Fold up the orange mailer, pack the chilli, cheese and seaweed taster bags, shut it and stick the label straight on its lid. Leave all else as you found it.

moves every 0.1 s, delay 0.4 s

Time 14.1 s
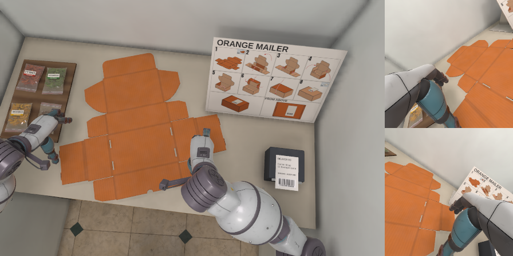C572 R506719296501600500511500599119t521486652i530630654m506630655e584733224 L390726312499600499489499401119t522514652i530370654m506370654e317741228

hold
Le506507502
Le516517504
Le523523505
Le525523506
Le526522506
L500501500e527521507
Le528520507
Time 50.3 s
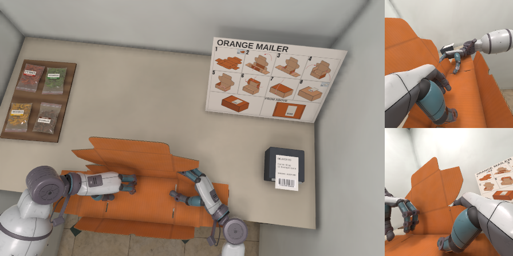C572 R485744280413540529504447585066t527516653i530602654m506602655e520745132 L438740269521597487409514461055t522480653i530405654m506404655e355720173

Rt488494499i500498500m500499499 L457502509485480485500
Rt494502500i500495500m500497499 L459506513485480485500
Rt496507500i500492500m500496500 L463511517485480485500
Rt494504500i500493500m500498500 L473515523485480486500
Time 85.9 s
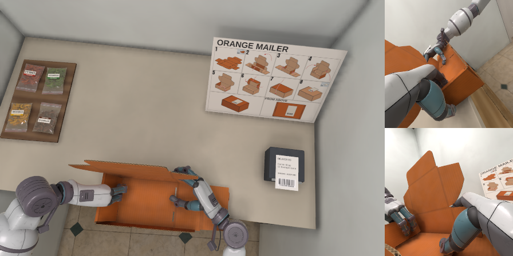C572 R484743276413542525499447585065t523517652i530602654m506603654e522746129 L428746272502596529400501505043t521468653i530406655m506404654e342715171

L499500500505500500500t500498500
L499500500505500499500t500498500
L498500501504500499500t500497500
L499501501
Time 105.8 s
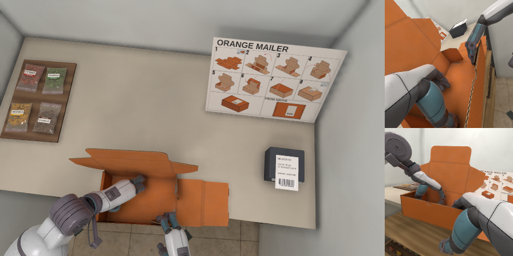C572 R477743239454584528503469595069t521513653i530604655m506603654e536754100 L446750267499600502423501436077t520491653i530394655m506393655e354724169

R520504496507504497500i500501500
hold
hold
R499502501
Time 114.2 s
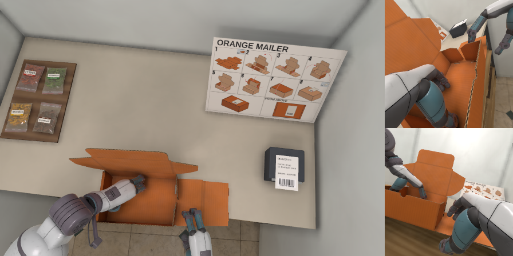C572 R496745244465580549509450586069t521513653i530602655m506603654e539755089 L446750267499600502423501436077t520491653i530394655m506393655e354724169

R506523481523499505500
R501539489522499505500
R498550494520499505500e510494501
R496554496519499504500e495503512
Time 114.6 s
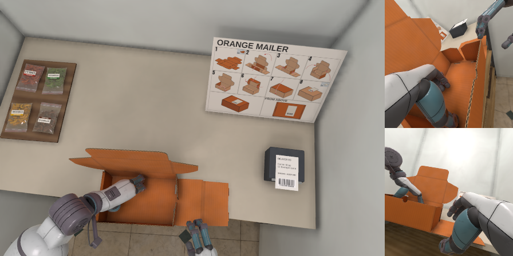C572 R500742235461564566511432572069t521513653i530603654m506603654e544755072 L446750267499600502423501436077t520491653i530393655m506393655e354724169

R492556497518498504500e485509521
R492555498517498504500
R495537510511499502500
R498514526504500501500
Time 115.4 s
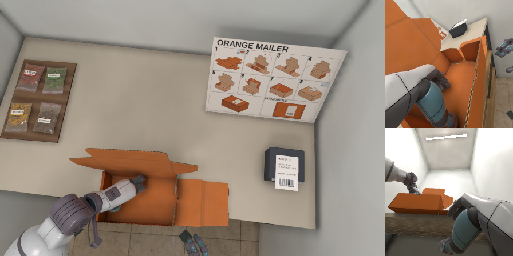C572 R499774230454513588520405525069t521513653i530603654m506603654e543755075 L446750267499600502423501436077t520491653i530394655m506394655e354724169

hold
hold
hold
R509490502499500500500
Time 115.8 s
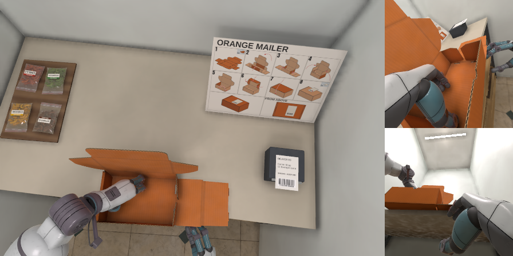C572 R499773243453512588521405524069t521513653i530603654m506603654e540754088 L446750267499600502423501436077t521491653i530394655m506394655e354724169

R517479502498500502500
R514473501494500509500
R505473500490501516500
R496472502489501520500
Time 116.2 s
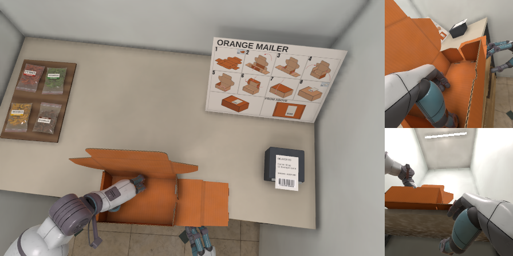C572 R499773243454512588521405524069t521513653i530603654m506603654e540755087 L446750267499600502423501436077t520491653i530394655m506394655e354724169

R491472506488501522500
R488474509487501520500
R488476510487501514500
R491480508488499498500
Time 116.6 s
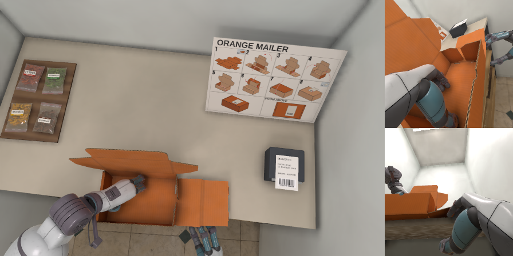C572 R504762243452514587532411533068t521513653i530601655m506602654e544754082 L446750267499600502423501436077t520491653i530394655m506394655e354724169

R495484504489497483500i500502500
R498486503489497476500
R498487503489496475500
R495486504487496476500
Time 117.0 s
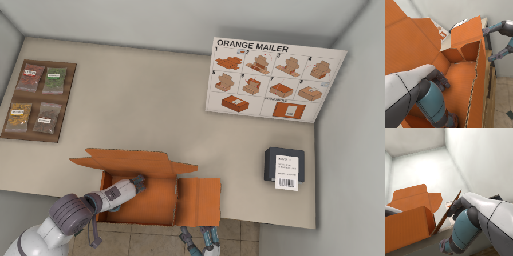C572 R499750246448517584555432548068t521513653i530601655m506602654e532760077 L446750267499600502423501436077t520491653i530394655m506394655e354724169

R494486505485496477500
R493485505482496479500
R492484506480497481500
R491484506480498481500i501501500
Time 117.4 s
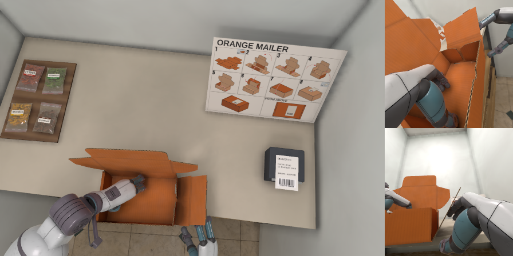C572 R498744247454546576530427562068t521513653i529602654m506602654e532760078 L446750267499600502423501436077t520491653i529394655m506394655e354724169

R492484507481496481500
R494481509486489483500e531469548
R496478511491481485500e539462544
R498476512494477487500
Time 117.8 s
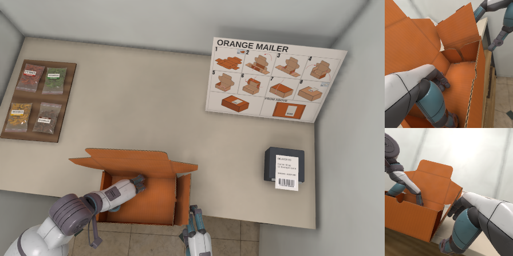C572 R496739247470575559505439579069t521513653i529602655m506603654e535757090 L446750267499600502423501436077t520491653i529394655m506394655e354724169

R497476513495475488500
R495480514495475490500
R492486514495475491500
R490492514495474491500i501505501
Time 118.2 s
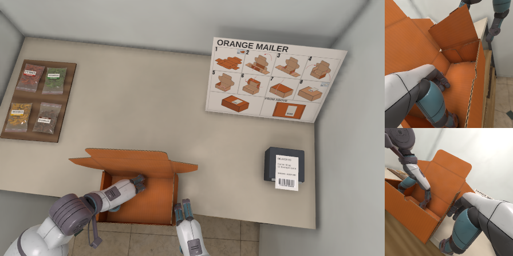C572 R494731250486591540478458588069t521513653i530603655m506603654e546744110 L446750267499600502423501436077t521491653i530394655m506393655e354724169

R490496514494474491500
R490499514494475492500i502506501
R491502514494475493500
R492506513493474493500i501505500
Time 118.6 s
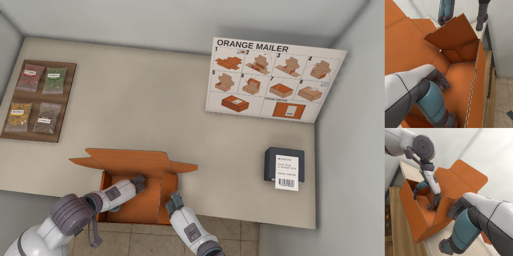C572 R492722254491595529441472576067t521513653i529599654m506603654e557727127 L446750267499600502423501436077t520491653i529394655m506394655e354724169

R494510513492474494500
R495512512492474494500
R495513511493476494500i500502499
R494521508496485496500i500500499
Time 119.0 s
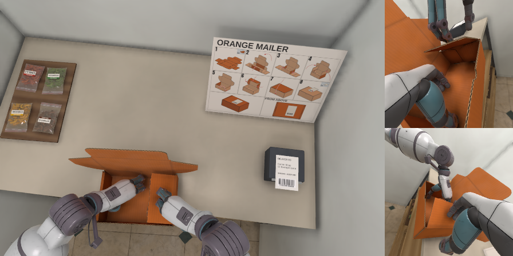C572 R489720259495598518414486548068t521513653i530602655m506603654e555714143 L446750267499600502423501436077t520491653i529394655m506394655e354724169

R494529504498495498500
R497523502i500499500
R500509502
Ri500498501
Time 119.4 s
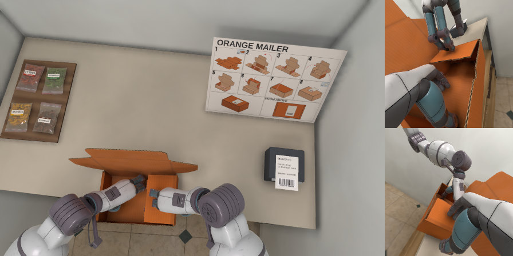C572 R487724263499600507401498512070t521513653i530605655m506603654e545703158 L446750267499600502423501436077t520491653i529394655m506394655e354724169

hold
Ri500499500
Rm500500501
hold
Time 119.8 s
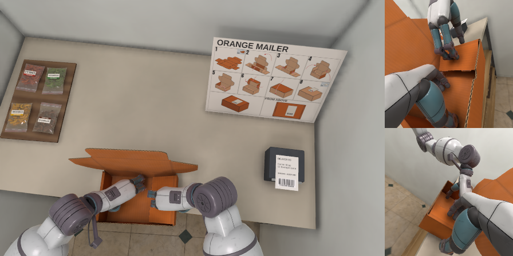C572 R485731263500600505400500507070t521513653i530604654m506603654e542705159 L446750267499600502423501436077t520491653i529394655m506393655e354724169

hold
hold
hold
Rm500499500
hold
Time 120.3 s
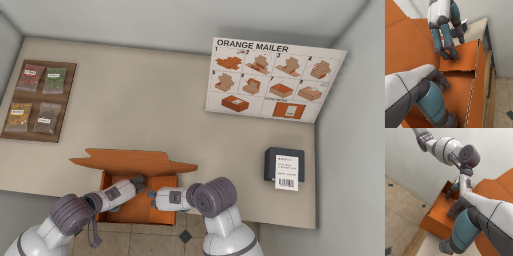C572 R485731263500600506400500508069t521513653i530603655m506603654e542705159 L446750267499600502423501436077t520491653i530393655m506393655e354724169

hold
hold
hold
hold
Rm499500500
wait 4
Rm500499501
hold
hold
Rm500499500
hold
hold
hold
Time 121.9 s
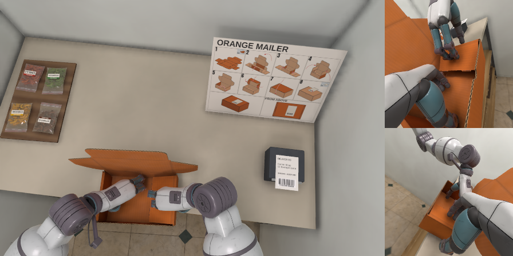C572 R485731263500600506400500508069t521513653i530603655m505603655e542705159 L446750267499600502423501436077t520491653i530393655m506393655e354724169

hold
hold
Rm501499499
hold
hold
Rm500498500
hold
hold
hold
hold
hold
Rm500497500
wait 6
Rm500497501
hold
hold
hold
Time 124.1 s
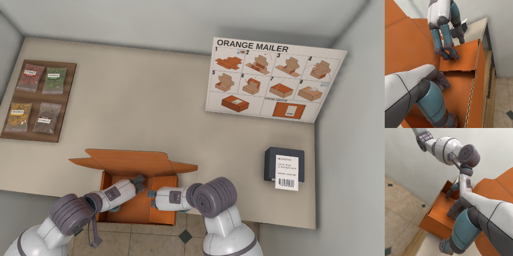C572 R485731263500600506400500508069t521513653i530603655m506603654e542705159 L446750267499600502423501436077t521491653i530393655m506393655e354724169

Rm500498499
hold
hold
hold
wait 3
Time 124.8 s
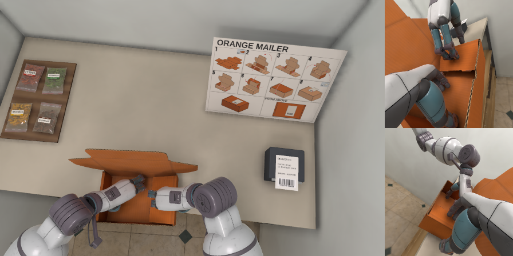C572 R485731263500600506400500508069t521513653i530603655m506602655e542705159 L446750267499600502423501436077t521491653i530393655m506393655e354724169

R501503502i500499500
R500507504502500499500t500503500i500496500m500495500
R500512506505500499500t500505500i500495500
R500515507506500499500i500495500m500501500
R500515508506500500500t500504500i499500500m500502500
R500515508506500500500t500504500i500501500
R500515508506500499500t500504500
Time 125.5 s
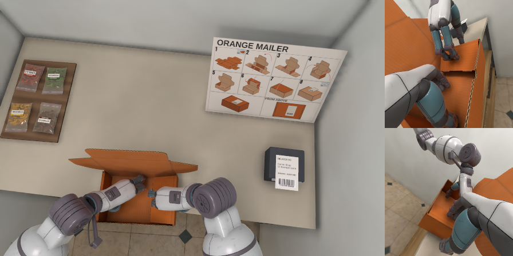C572 R485732264501600508400500508065t521515653i530600655m506600654e542705159 L446750267499600502423501436077t520491653i530393655m506393655e354724169

R501513507506500499500t500504500
R501513507507500499500t500504500
R502512508507500499500t500504500
R502510509506500499500
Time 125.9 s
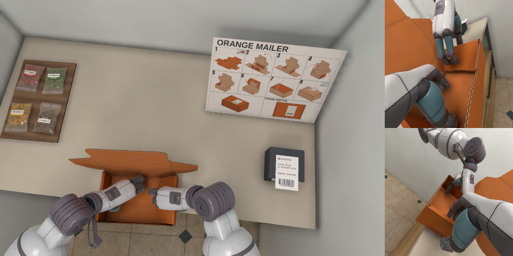C572 R485737267501599517400499508061t521520653i530600654m506601654e542708157 L446750267499600502423501436077t520491653i529393655m506393655e354724169

R502509509506500500500t500503500i499500500
R502509509506500500500t500503500
R502509508506500499500t500503500
R502508508507500499500t500503500
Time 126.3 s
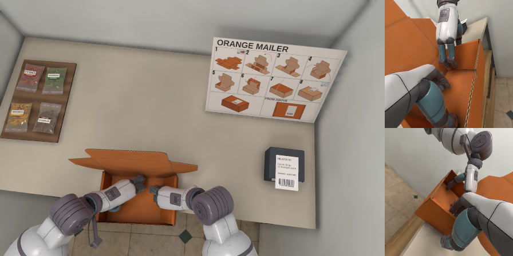C572 R485742270501596526400499507056t522524653i530601654m506601654e543712154 L446750267499600502423501436077t520491653i529393655m506393655e354724169

R502506505506500500500t500503500i500499500
R502503502505500500500t500503500
R501501501505500499500t499503500
R501500501505500499500t499503500i500499500
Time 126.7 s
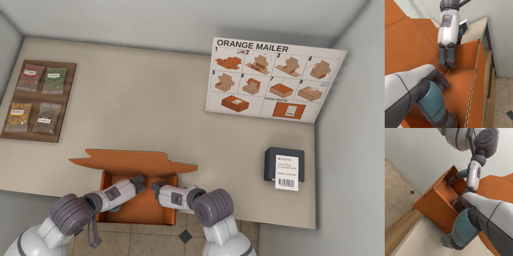C572 R486745274502594535400499507054t522527654i530602654m506601654e543714153 L446750267499600502423501436077t521491653i530393655m506393655e354724169

R501500501504500500500t500503500
R502501501504500500500t500503500i500499500
Rt500503500i500499500
Rt500503500
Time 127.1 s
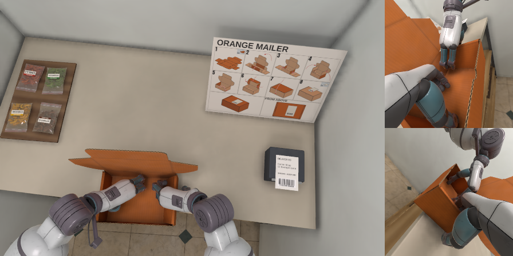C572 R486745275502590543400499507051t522531654i530602654m506602654e544716150 L446750267499600502423501436077t520491653i530393655m506393655e354724169

R500501501t500503500i500499500
hold
Rt500502500i500499500
Rt500503500i500499500
